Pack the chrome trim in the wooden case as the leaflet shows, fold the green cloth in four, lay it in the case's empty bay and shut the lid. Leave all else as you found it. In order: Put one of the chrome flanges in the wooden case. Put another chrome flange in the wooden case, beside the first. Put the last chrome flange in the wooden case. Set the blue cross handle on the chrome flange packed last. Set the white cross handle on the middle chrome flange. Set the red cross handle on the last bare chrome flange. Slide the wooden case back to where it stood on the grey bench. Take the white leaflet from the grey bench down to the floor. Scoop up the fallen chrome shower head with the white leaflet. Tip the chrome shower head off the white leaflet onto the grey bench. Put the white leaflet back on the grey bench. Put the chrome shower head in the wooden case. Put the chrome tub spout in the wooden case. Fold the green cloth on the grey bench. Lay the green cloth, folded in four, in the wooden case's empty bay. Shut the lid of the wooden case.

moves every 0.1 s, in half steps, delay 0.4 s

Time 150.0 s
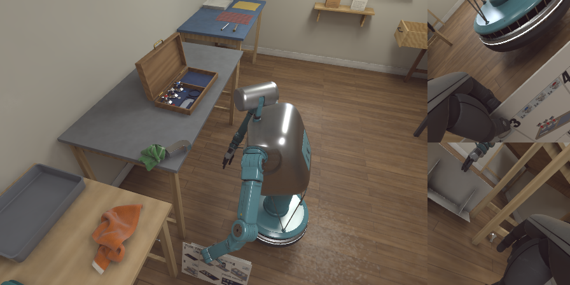C543 R532859568484597480440474424040t515509625i515584625m507544574e586768634 L511879410496599490468490406000t516455623i521443625m504442624e541771395

L500508500
L500508500
L500508500
L500508500
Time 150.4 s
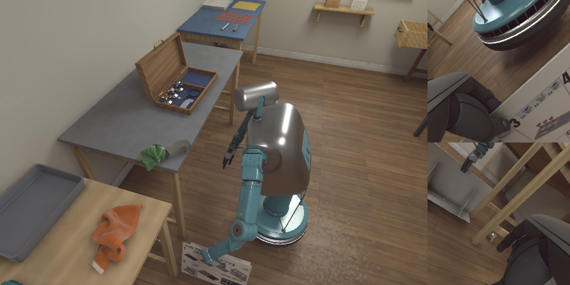C543 R532859568484597480440474424040t515509625i515584625m507544574e586768634 L511881411496599490468490406000t515455623i521443625m504442625e541773396

L500508500
L500508500
L502508499
L500498500
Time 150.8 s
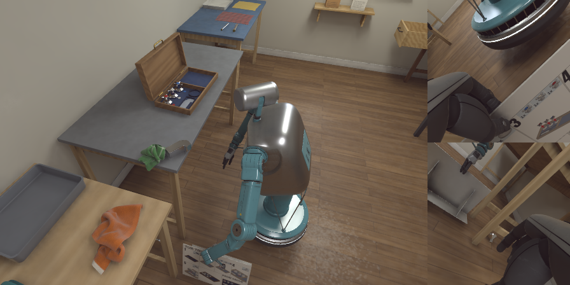C543 R532859568484597480440474424040t515509625i515584625m507544574e586768634 L511883410496599490468490406000t515455623i521443625m504442625e541775398

hold
hold
hold
hold
